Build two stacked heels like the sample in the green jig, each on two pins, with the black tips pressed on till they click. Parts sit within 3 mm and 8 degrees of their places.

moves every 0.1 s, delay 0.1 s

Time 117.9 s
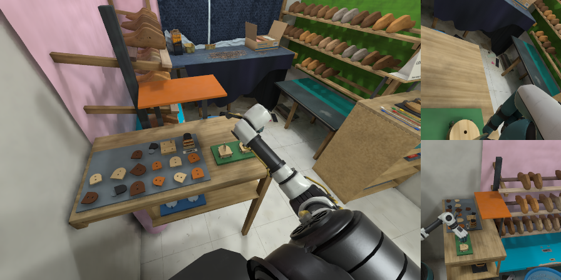C544 R545632393501600504533496594000t515536625i516554626m506544571r491541563l479540557e571613300 E469544

R499510499
R499508499
hold
hold
hold
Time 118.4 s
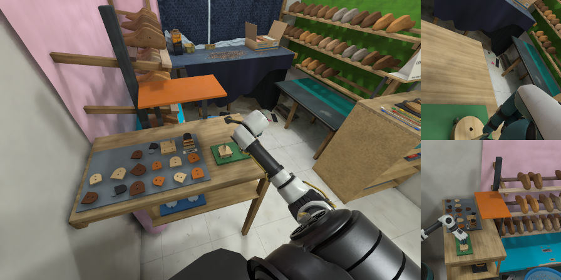C544 R545636393501600504533496594000t515536625i516554626m506544571r491541563l479540557e570615299 E469544

hold
hold
R499498500
hold
R498498500
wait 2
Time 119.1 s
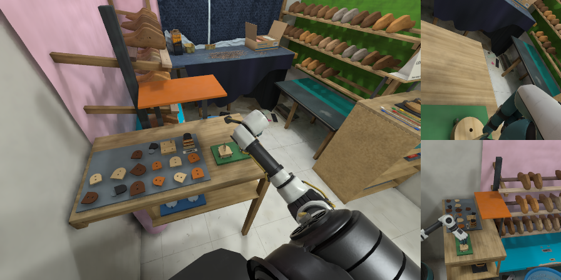C544 R545635393501600504533496594000t515536625i516554626m506544571r491541563l479540557e569615299 E469544

hold
R500502499t501505499i501497499r499500499
R500505499t501504499m500500499r500500499
R499504499t500501500i500499500m500500499
Rt500498500i500501500m500500501r500500501
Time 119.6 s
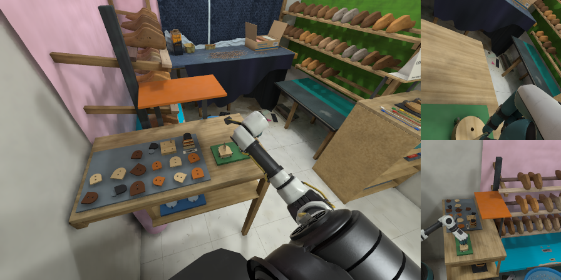C544 R545637393501600504533496594000t515536625i517554626m506544570r490541563l479540557e569616298 E469544

R499499499t500496500i499503500m500500501r500500501
Rt500494500i499505500
Rt500492499i498514499m500500501r500500501l500500501
Rt500496500i498513500m500500502r500500502
Rt500501500i500506498m500500502l500500502
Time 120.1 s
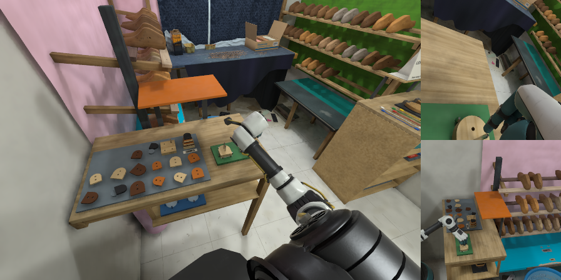C544 R545637393501600504533496594010t515528624i515563626m506544572r490541564l479540558e569616298 E469544

Ri500500499m500500502
Rt500502500l500499501
Rr500499501
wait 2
R499486499
R495475499500499500500
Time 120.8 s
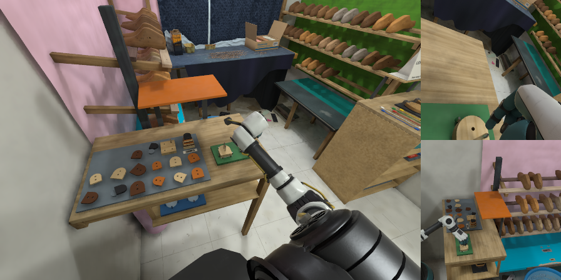C544 R545636393501600504533496594008t515531624i515563625m507544574r490540566l478539559e569615299 E469544

R478474501500496500500
R460482502500493500500
R446490503499490500500
R442495503499489500500
R441498503499489500500
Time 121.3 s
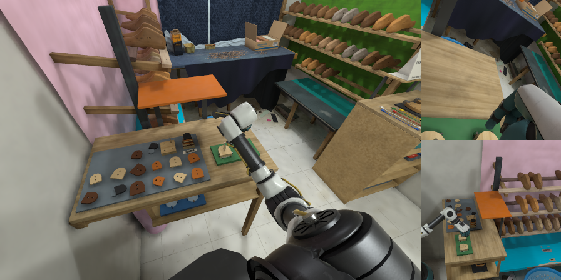C544 R526628395500600503521497598008t515531624i515563625m507544574r490540566l478539559e548619304 E469544

R443499503500490500500
R443499503500490500500
R442498503500489500500
R442498502499489500500
R442498502499489500500
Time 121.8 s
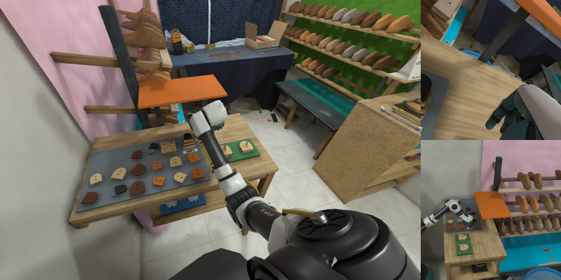C544 R497628397500600502502498600008t515531624i515563625m507544574r490540566l478539559e520618305 E469544

R443499502500490500500
R443498502500490500500
R443498502500490500500
R444498502500489501500
R447498502500490501500
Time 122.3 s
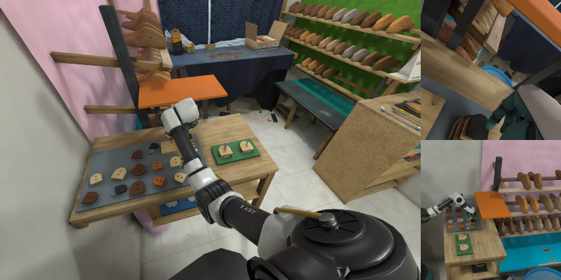C544 R468629399500600500484500599008t515531624i515563625m507544574r490540566l478539559e500609306 E469544

R451498502500491500500
R463499501500493500500
R477501500500496500500
R490501499500498501500
hold
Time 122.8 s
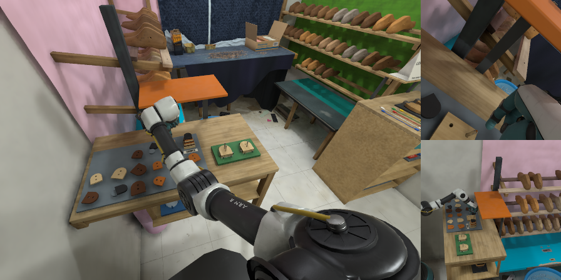C544 R452629400500600499473501596008t515531624i515563625m507544574r490540566l478539559e492602308 E469544

hold
hold
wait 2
R500499498
hold
hold
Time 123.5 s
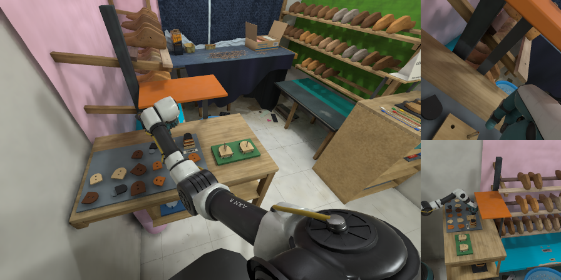C544 R452630400500600500473500596008t515531624i515563625m507544574r490540566l478539559e492602307 E469544

hold
R499505503
R498512507
R498517508
R498516505
R499515501
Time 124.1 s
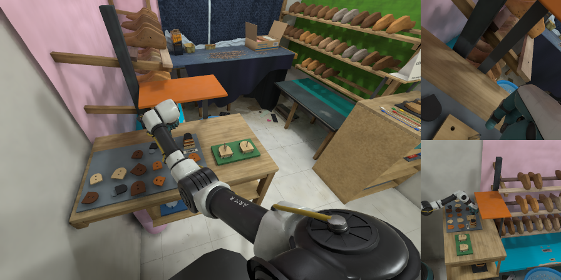C544 R452635403500600499473501596008t515531624i515563625m507544574r490540566l478539559e493601309 E469544

R499512499
R500507498
hold
hold
Rt500505500i500496500
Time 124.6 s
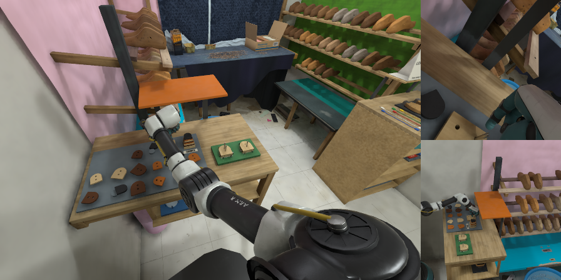C544 R451640403500600500473500596008t515531624i515563625m507544574r490540566l478539559e493601309 E469544

hold
Rt500505500i500496500
Rt500505500i501496500
Rt500505500i501496500
Rt500505500i501496500
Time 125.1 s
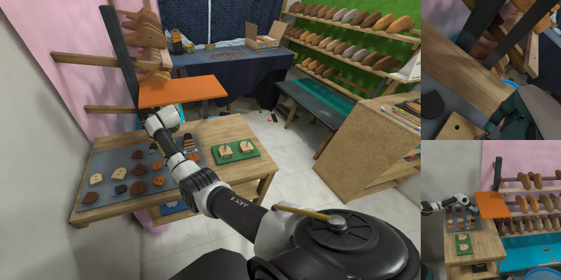C544 R451640403500600500473500596000t515538625i516557625m507544574r490540566l478539559e493601309 E469544

Rt500501500i500499500
Rt500502499i500498499m500500499r500500499
Rm500500498r500501498l500500499
Rt500504499i500496499
Rm500500498r500500498l501501498
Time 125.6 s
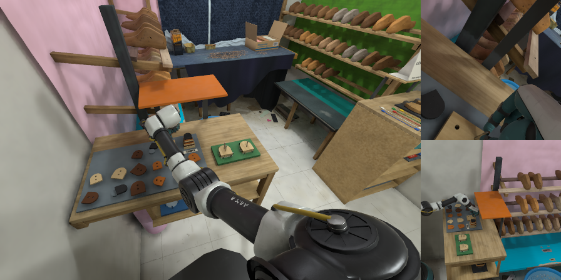C544 R451640403500600500473500596000t515538625i516557625m507544573r490541565l478539559e493601309 E469544

hold
hold
R500491498
R500482497
R502476490
R504474480500500499500
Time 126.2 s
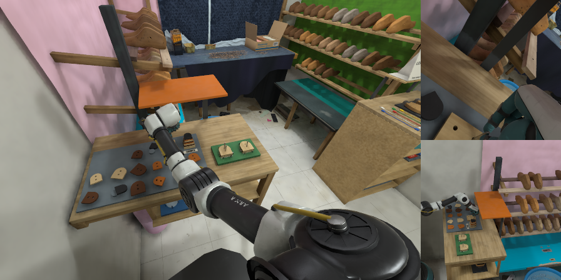C544 R452636403500600500473500596000t515539625i516556626m507544571r491540564l479540557e493602308 E469544

R508470470500501499500
R514465466500502500500
R529472474500507500500
R543483485500513499500
R552492497499517499500
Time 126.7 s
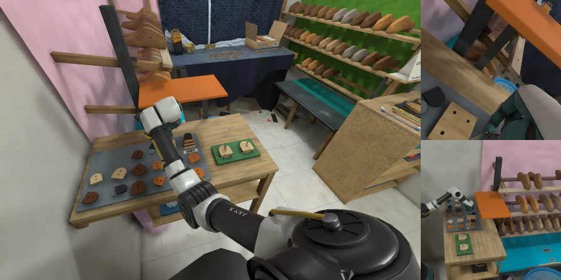C544 R460622391500600501480499598000t515539625i516556626m507544571r491540564l479540557e495610301 E469544

R555497503499519500500
R556499505499519500500
R555498504500519499500
R555497504500519499500
R554498504500519500500
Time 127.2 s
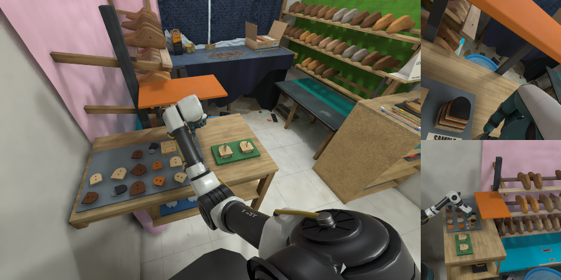C544 R488621392500600500513500599000t515539625i516556626m507544571r491540564l479540557e510616304 E469544

R555498504500518500500
R555498504500519499500
R555498505500519499500
R555498505500519499500
R555498504500519500500
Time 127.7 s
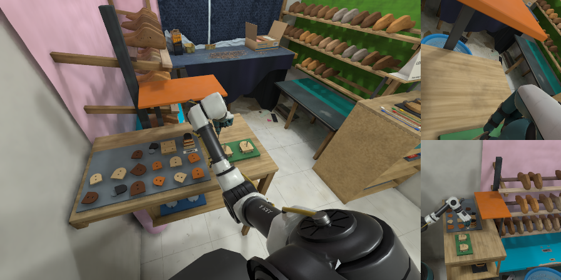C544 R516622395500600500544500590000t515539625i516556626m507544571r491540564l479540557e529617309 E469544

R554498504500519500500
R550498503500517500500
R546499503500515499500
R532504502500511499500
R516509500500506499500
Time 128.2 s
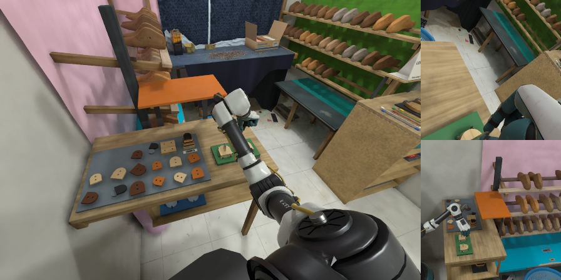C544 R542622397500600500569500573000t515539625i516556626m507544571r491540564l479540557e547613312 E469544

R505507499500502500500
hold
hold
hold
R498509497502500498500
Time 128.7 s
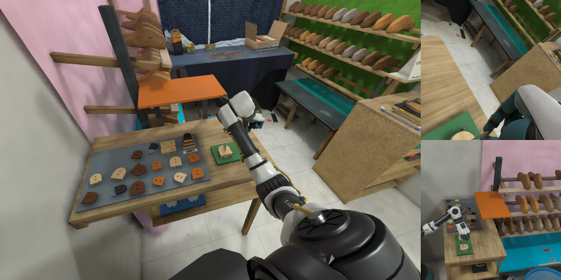C544 R544625397500600500571500571000t515539625i516556626m507544571r491540564l479540557e548613311 E469544

R497519496504500497500
R497522496504500497500
R498514497503500498500
R498511498
R499509499501500500500
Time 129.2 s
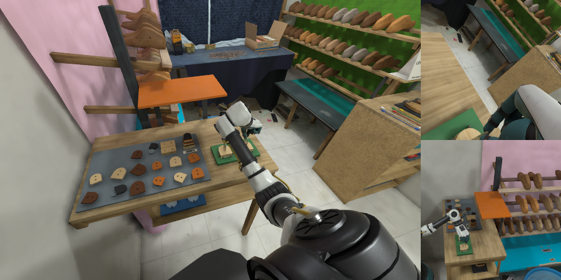C544 R543633396504600504571494570000t515539625i516556626m507544571r491540564l479540557e547618306 E469544

R500505499
hold
hold
hold
R499501499t501505499i501495499m500500499r499501499
R499504499t501504499i501496499l500500499
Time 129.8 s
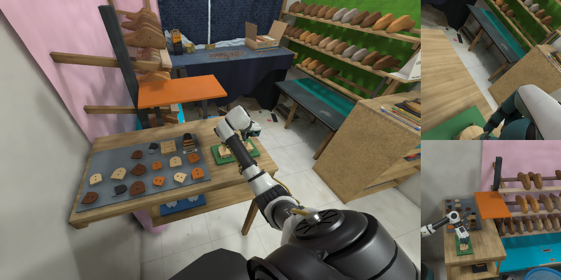C544 R543635396504600505571494570000t515539625i516556626m507544571r490540563l479540557e547619305 E469544

R500504498t500501500i500499500r501500500l500500499
R500501498t500499500i500501500m500500501r501499501l500500501
Rt500497500i500503500l500500501
Rt500495499i499505499
Rt500492499i499507499m500500501r499500501l500500501
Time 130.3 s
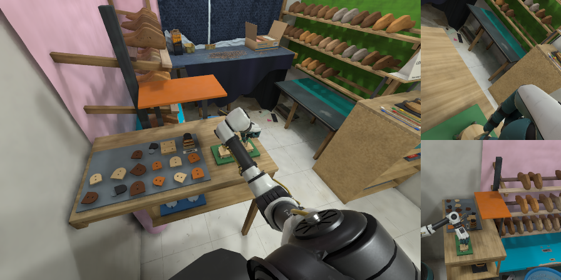C544 R543637396504600505571494570000t515537625i516558626m507544571r491540564l479540557e547619304 E469544

Rt500494500i499504500m500500502r499500502
Rt500497500
Rl500499501
Rm500500501
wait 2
R499489499
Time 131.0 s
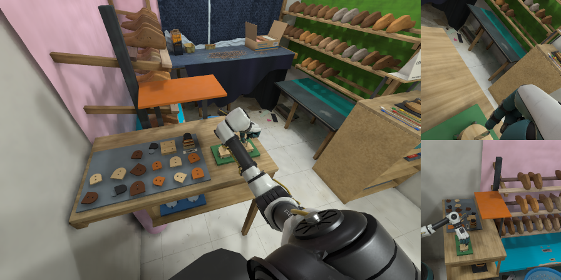C544 R543637396504600505571494570008t515531624i515563626m507544574r490540566l478539559e547619304 E469544

R499480499
R500475499
R500479499
R500487499
hold
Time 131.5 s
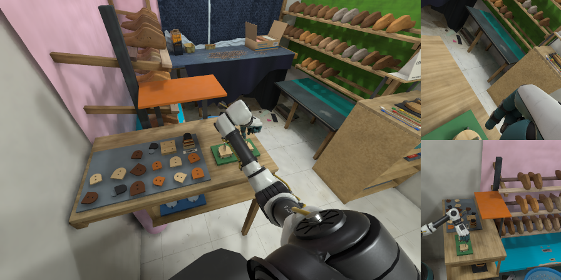C544 R544629396504600505571494570008t515531624i515563626m507544574r490540566l478539559e547617307 E469544

hold
R499498499
Rt500496501i500506501m499500504
Rt500483503i502520503m498505523
Rt500469501i505532501m498526543
Rt500464497i504529498m501551543
Rt500474496i502522496m503550525
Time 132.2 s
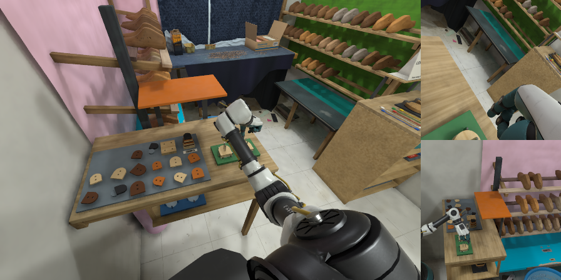C544 R543629396504600505571494570065t515502626i519594627m506569619r490540566l478539559e547617308 E469544

Ri504512497m501535507
Ri503506498m500517500
Ri503502500
hold
hold
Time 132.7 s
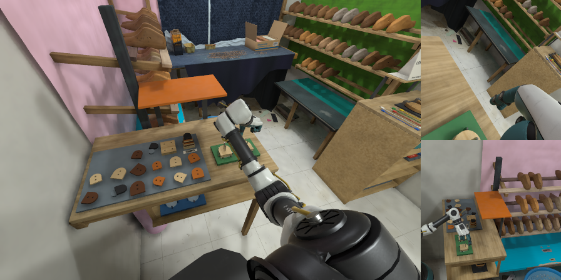C544 R543629396504600505571494570096t515488623i523605624m506606625r490540566l478539559e547617308 E469544

Rm500501500
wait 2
R487498496t500510501i500485501m500489500
R473498493500501500500t500511501i500484501m500488500
R457498490499502500500t500514501i500487501m500488500
R448498488t500505500i500495500m500495500
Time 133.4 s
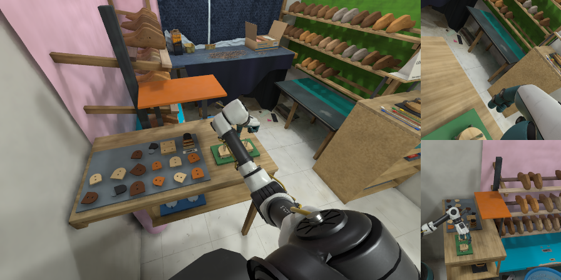C544 R536629395503600505571494570081t515498624i524591625m506596625r490540566l478539559e537618307 E469544

R443498487499502501500t500505500i500498500m500495500
R443498487499502501500m500499500
R445498487499502501500t500508500i500498500m500497500r500501499l501500499
R444499487499501501500t500502500i500499500m500499500r500501500l501500500
R443499487498501501500i500501500m500498500r500500501l500500501
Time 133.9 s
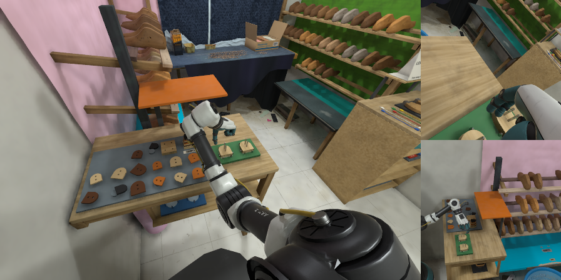C544 R509628389502600503574496567067t515507624i524587625m506590625r490540565l479539559e511617303 E469544

R443498487499502501500t500498500i500501500r500500501l500500501
R444498487499502501500
R448498488499502501500
R459498490499501501500
R472498493
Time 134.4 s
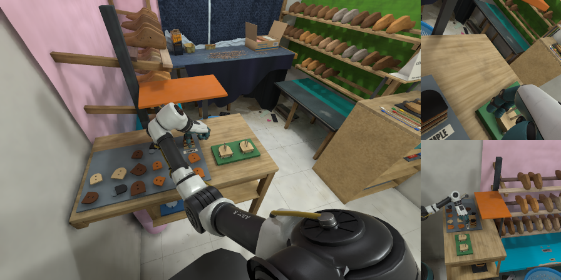C544 R482628384501600500576499565068t515506624i524588625m506589625r490540566l479539560e492609300 E469544

R485499495500500501500
hold
hold
hold
R500498499 B500500504
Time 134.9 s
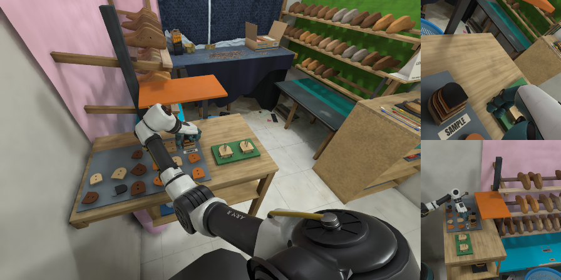C544 R476628383500600500576500565068t515506624i524588625m506589625r490540566l479539560e490608299 E469544

B500500516
B500500532
B500500547
B500500559
B500500568
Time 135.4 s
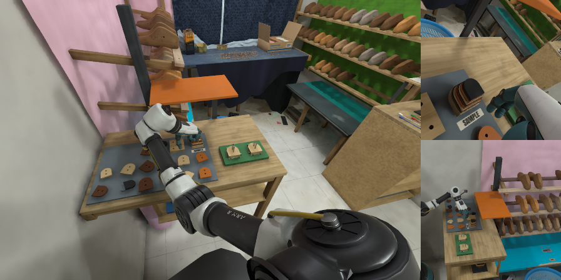C544 R476628383500600500576500565068t515506624i524588625m506589625r490540566l479539560e488608299 E469544

B500500571
B500500570
B500500565
B500500553
B500500537
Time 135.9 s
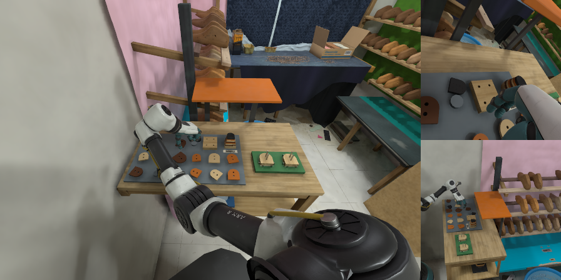C544 R476628383500600500576500565068t515506624i524588625m506589625r490540566l479539560e489608299 E469544

B500500521
hold
hold
hold
hold
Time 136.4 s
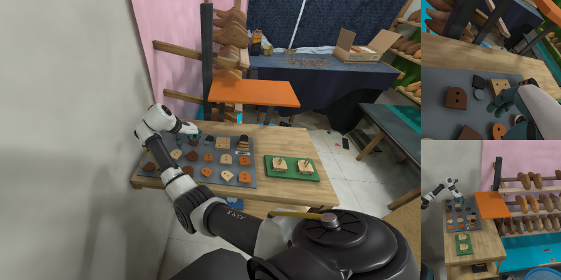C544 R476628383500600500576500565068t515506624i524588625m506589625r490540566l479539560e490608299 E469544

hold
R500507499
R501517499
R502528499500499500500
R501531499
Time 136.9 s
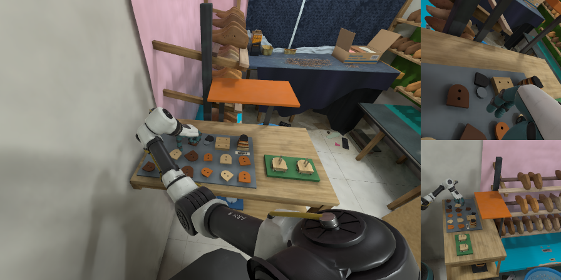C544 R477635383500600500576500565068t515506624i524588625m506589625r490540566l479539560e492610298 E469544

R501530499
R500524499
R500518499
R500515498
R500508498
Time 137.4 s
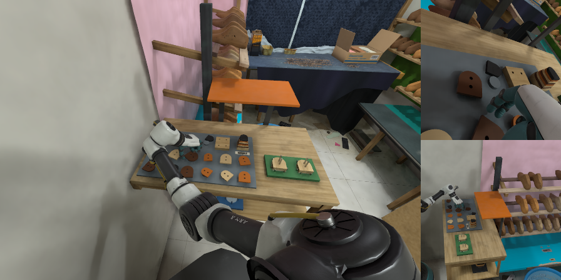C544 R477648383500600500575500566068t515506624i524588625m506589625r490540566l479539560e494613296 E469544

hold
hold
Rt500506500i500494500m500494500
Rt500512500i500488500m500488500
Ri500488500m500488500
Rt500501500i500499500m500499500
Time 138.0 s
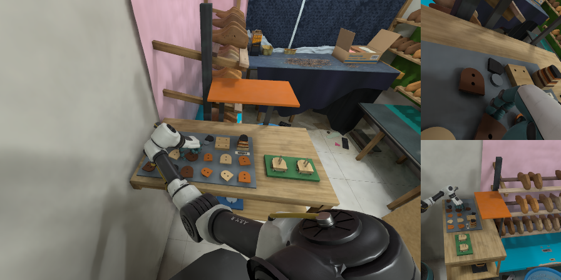C544 R477649383500600500575500566053t515513625i524580626m506581625r490540566l479539560e494613296 E469544

Rt501505499i500500499m500500499r500500498l500500499
Rt501511499i499498500m500498499r500500497l501500497
Rt501511499i499495500m500496499r500500497
Rt500511499i499492500m500493499r500500497l501501497
Ri500492499r500500497
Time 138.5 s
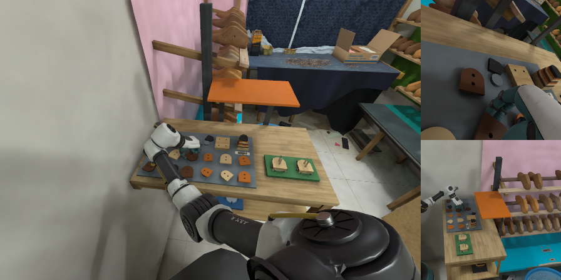C544 R477648383500600500575500566051t515515624i523581626m506581625r490540563l479539557e494613296 E469544

Rr500500497l500500498
Rt501511499r500500497l500500498
hold
R500491499r500501497l500501498
R500479499
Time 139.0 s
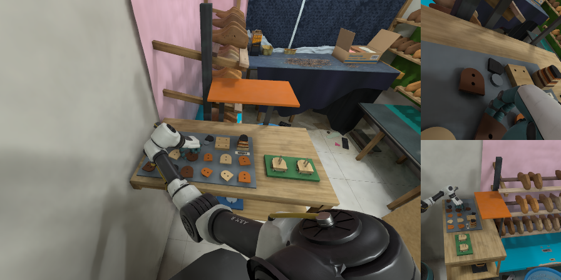C544 R477648383500600500575500566051t515514624i524579625m506579625r490540559l479540554e494613296 E469544

R500463499500499500500
R501451498500496500500t500512498m500495499r499501499l500501498
R507454498500488500500
R515470499500477500500
R522487499500469500500t501512499r500501499
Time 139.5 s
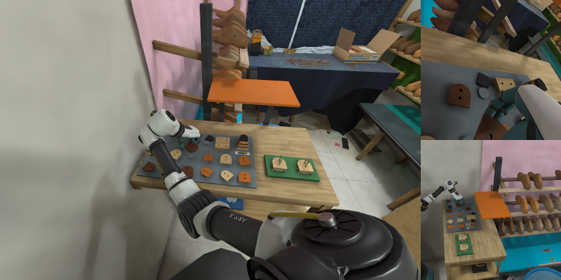C544 R479630383500600500567500574051t515514624i524579625m506580625r490542557l478541551e495613297 E469544

R524495499500465500500
R524497499500464500500
R523498499500464499500
R523499499500464499500
R523499499500465500500
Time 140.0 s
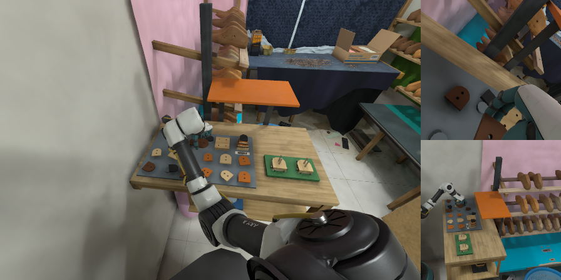C544 R490628383500600500513500599051t515514624i524579625m506579625r490542556l478542551e513622296 E469544

R523498499500465501500
R523498499500465501500
R523498499500465500500
R524498499500465500500
R523498499500465501500
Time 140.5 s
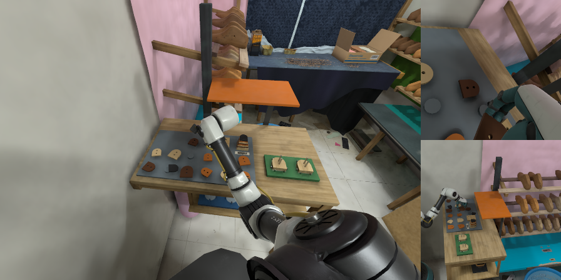C544 R502629383501600500453500588051t515514624i524579625m506579625r490542556l478542551e546621302 E469544

R524498499500465501500
R524498499499465501500
R524498500499465501500
R523498501499465501500
R523498501500465500500
